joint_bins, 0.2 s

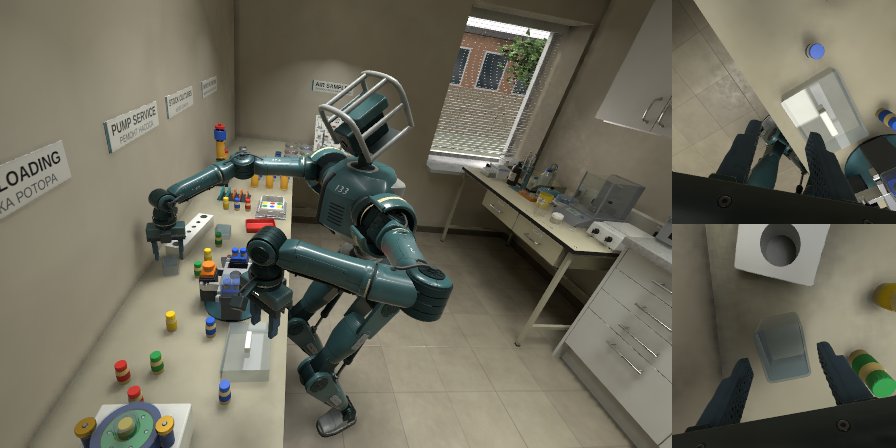R joints 89 18 -107 49 -79 76 -58, 614 -175 67, 0 0 -100, -100 3 0, 62. L joints 116 71 -108 109 -79 94 -113, 407 350 214, -1 0 -100, 49 -87 0, 44. Torso joints 356. Base. Camera 534 849 762, -41 -78 -48, -91 39 14

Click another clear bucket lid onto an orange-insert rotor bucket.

122 126 127 124 126 123 127 145 128 128 128 128 128 128 128 102 128 128 128 128
